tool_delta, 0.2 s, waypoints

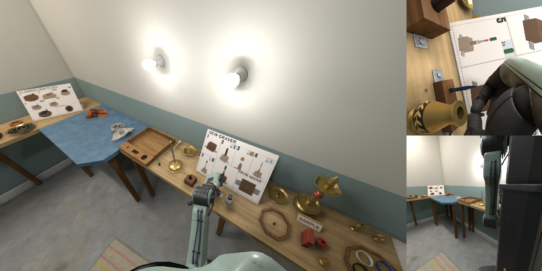R 87 734 401, 48 87 9, -4 -8 100, 0, tips 22 45 128, 25 65 130, 8 53 83, -14 48 74. Base. Head -48 40. Camera 784, 0 64 77, 100 0 0

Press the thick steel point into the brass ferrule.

R500500500500500500501t502506497i502493497m500500496r500501497 B500500500
